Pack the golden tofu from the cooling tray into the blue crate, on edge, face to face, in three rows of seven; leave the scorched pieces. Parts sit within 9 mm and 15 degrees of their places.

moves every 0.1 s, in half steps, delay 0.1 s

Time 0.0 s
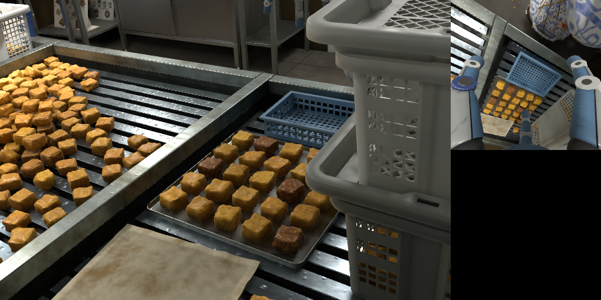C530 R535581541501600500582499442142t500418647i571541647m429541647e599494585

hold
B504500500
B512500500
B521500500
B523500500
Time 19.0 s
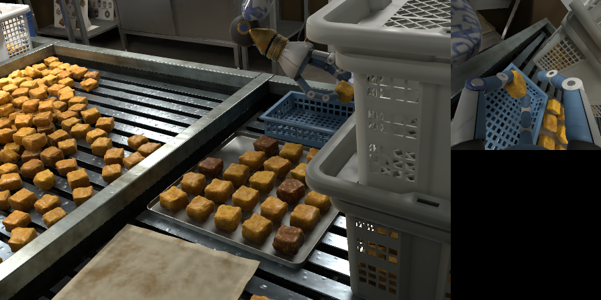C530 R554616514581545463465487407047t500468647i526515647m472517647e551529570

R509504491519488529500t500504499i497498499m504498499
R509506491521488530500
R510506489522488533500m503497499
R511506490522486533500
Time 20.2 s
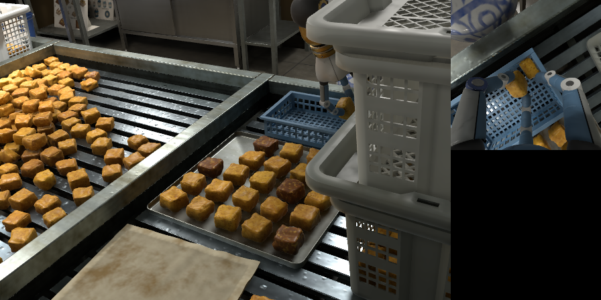C530 R560628509537592514492518402043t500470646i523513646m473517646e571523557

R505514498
R502504501
hold
hold
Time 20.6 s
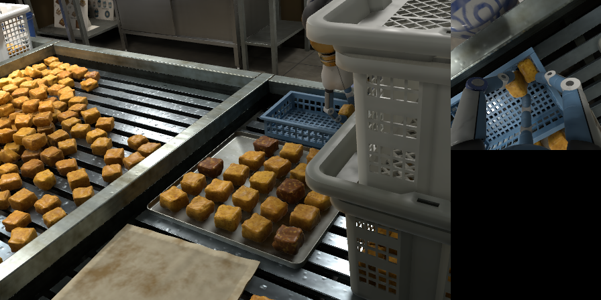C530 R561631509534593516492520402043t500470646i523513646m473517646e571523556

R500498500504500497500m502497500
R502498501506502496500t500501500m501499500
R507498503507502495500t500499500i501500500m499500500
R512498508507500495500t500498500i501501500m499501500
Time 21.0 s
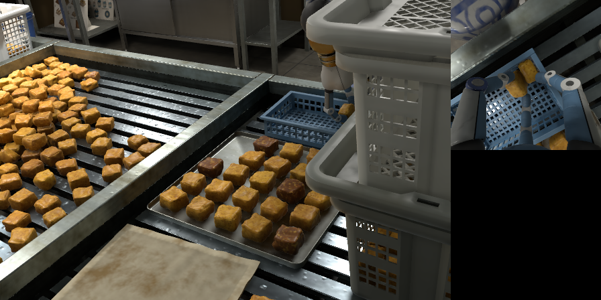C530 R562631509537591519492523403043t500469647i523513646m473517646e570524555

R511498510t500498500i502501500m498501500
R509500509t500497500i503502500m498501500
R505498504t500495500i508504501m495502500
R499494497i510506501m496501500
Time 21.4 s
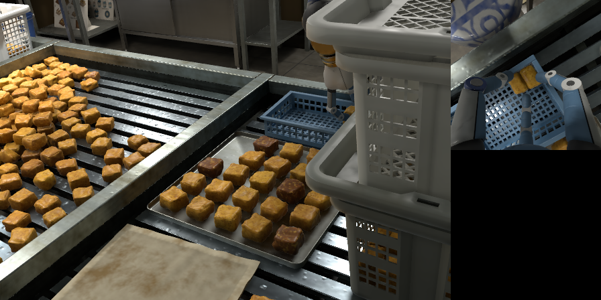C530 R564631511538590521492525403048t500467647i524514645m471518646e570523555

R496476494498506499500t500497500i510506501
R491458491496516498500i505503501
R471460486493528501500i501501500
R449474476490538502500i499499500
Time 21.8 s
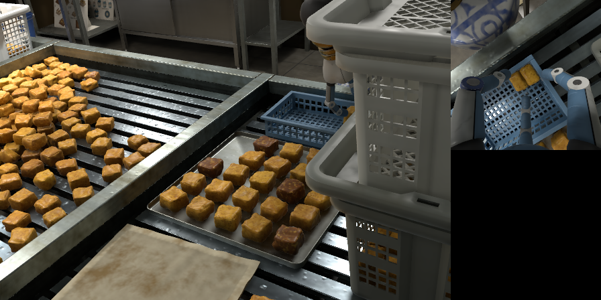C530 R562624509540591515484523404060t500463647i534520647m468519646e572522558

R436488472488544503500
R430496471485548504500
R428500470486550507500
R428502470486550507500
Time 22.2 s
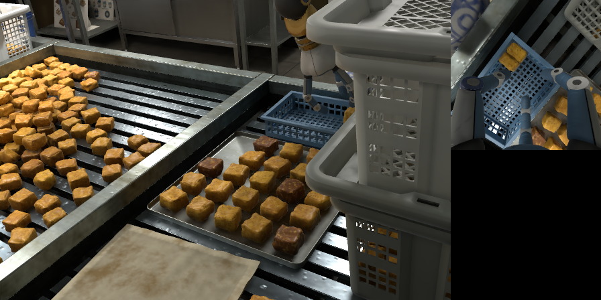C530 R548622502539592493452513414059t500463647i533519646m467519646e569522560

R432502472487548509500
R432500472486550511500
R434500471488550512500
R436500472489550513500
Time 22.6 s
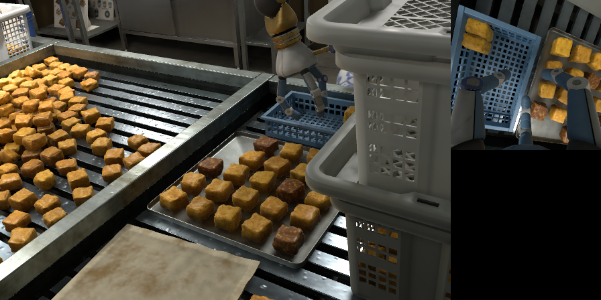C530 R530623494523592470419501441059t500463647i533519646m467519646e567523561

R436502472489550515500
R436506472490550515500
R438512472492550516500
R439516471492550516500
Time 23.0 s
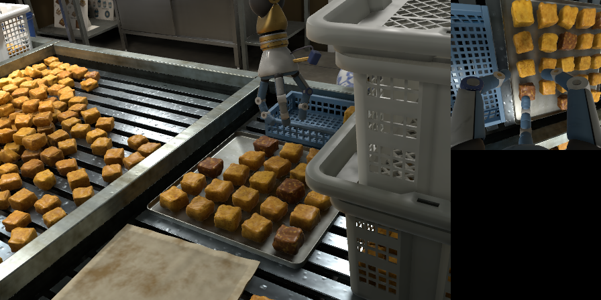C530 R515624488500591460404489476059t500463647i533519646m467519646e567523559

R444520473495546515500
R452524475498540514500
R463522480498532513500
R474516485497522510500
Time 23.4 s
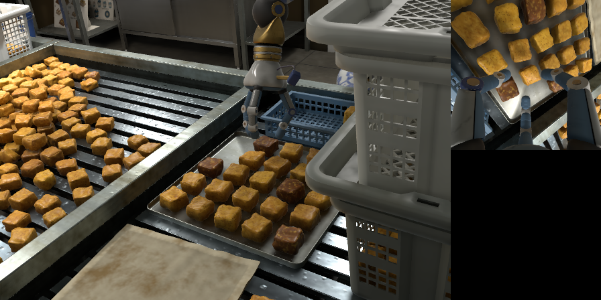C530 R504628483480590461402480504059t500463647i533519646m467519646e567526552

R488508492499512506500
R496502498
hold
hold
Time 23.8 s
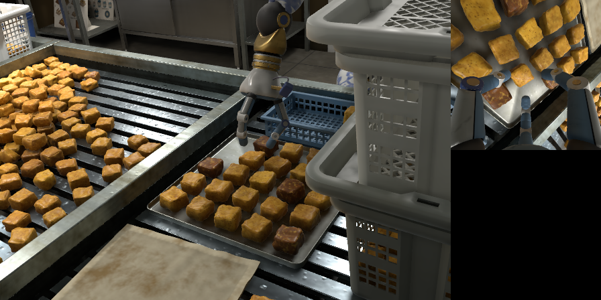C530 R501630482474589462403477512059t500463647i533519646m467519646e567527550

R499518497500502500500
R498534495500504500500
R496534489500504500500
R493524488500504500500
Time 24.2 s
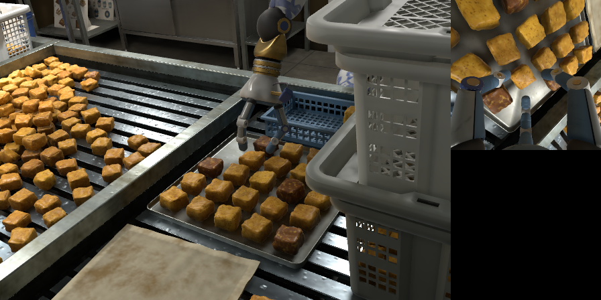C530 R501635481473589463404477513059t500463647i533519646m467519646e565529547

R495512493
hold
hold
R500500500
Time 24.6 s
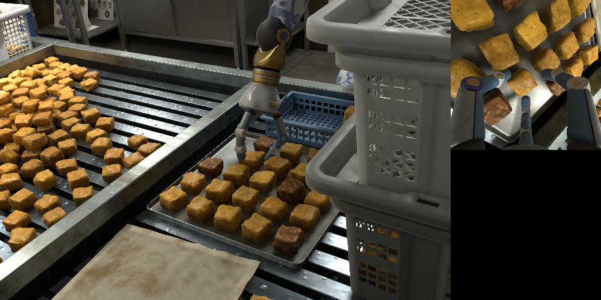C530 R500637480473589463404477515059t500463647i533519646m467519646e564530545

Rt500503500i498499500m502499500
Rt500505500i496498500m504498500
Rt500505500i496498500
Rt500504500i496498500m504498500
Rt500501500i499500500m501499500
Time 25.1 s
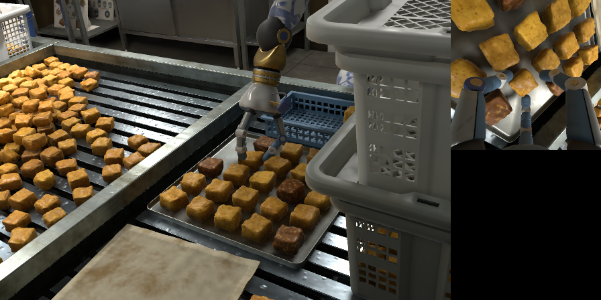C530 R500637480473589463404477515050t500468647i529516646m471517647e564530545

hold
R500496500
R501482503497496501500t500502500i499499500m502498500
R504462506496490500500
R506442510494486499500
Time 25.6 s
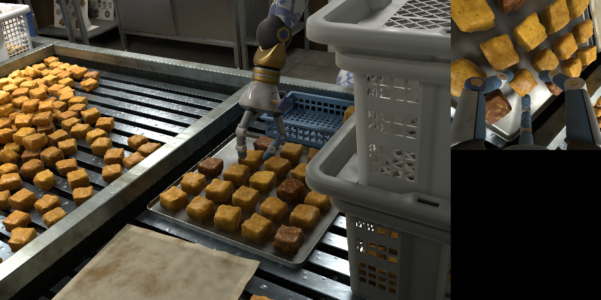C530 R500635480474588461404477513050t500468647i528516646m471517647e565528549

R512430512491480500500
R527436526487468498500
R544452539482456496500t500501499
R552466545480450495500m501499499
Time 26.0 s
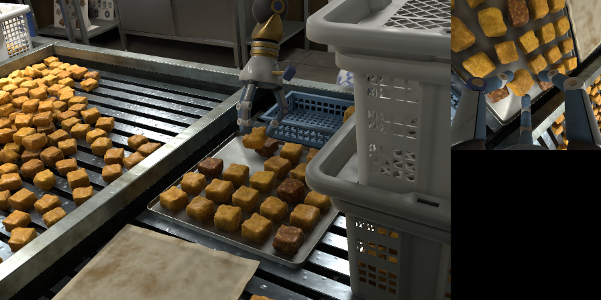C530 R505621484483585450403478495049t500468647i528516646m471517647e567522564

R555476546478448494500
R557486547478448490500
R556492549479448488500
R556498549481448484500
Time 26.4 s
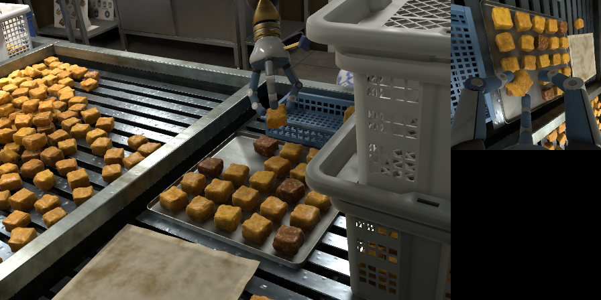C530 R518615494509575435410479463049t500468646i528516646m471517646e566521575

R556502549482446482500
R557504547483446481500
R557506547486448478500e446528521
R557508547489448477500
